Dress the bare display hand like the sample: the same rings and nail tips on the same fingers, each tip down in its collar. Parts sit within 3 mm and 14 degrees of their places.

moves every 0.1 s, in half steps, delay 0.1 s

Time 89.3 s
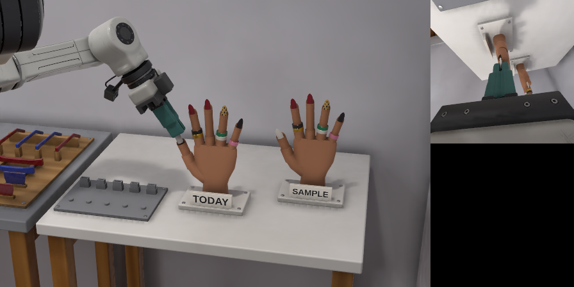C523 R484639594554584495519494598002e398588535

R504510499
hold
hold
R502502499502500499511
hold
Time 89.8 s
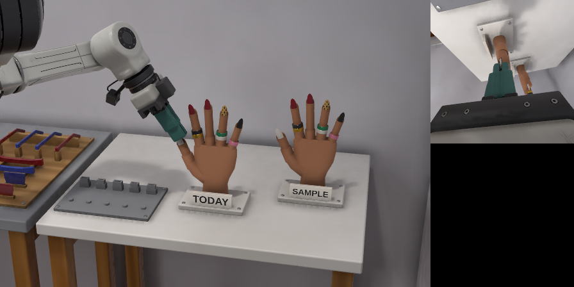C523 R484641594554584495519493598002e398589535

hold
hold
hold
R500500500
hold
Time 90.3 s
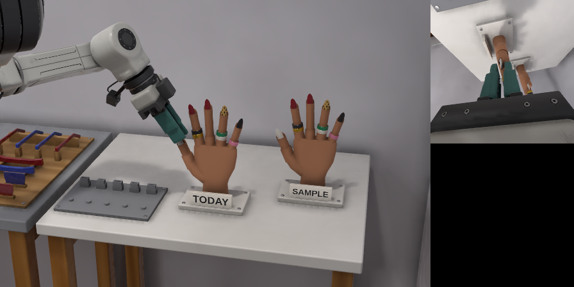C523 R485641594554584496519493598014e398589535

hold
hold
R490480500
R477460501e478476503
R455448494
R437446485500500500540
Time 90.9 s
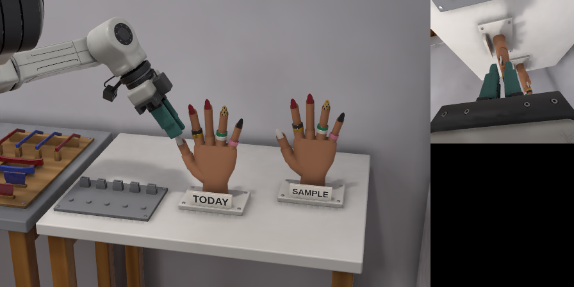C523 R481636594554584496519493598014e393586534

R421452477498500501540
R417460474497502499540
R431470477499502498540
R453478484500500500540e464492476
R477490491500500500540e480490489
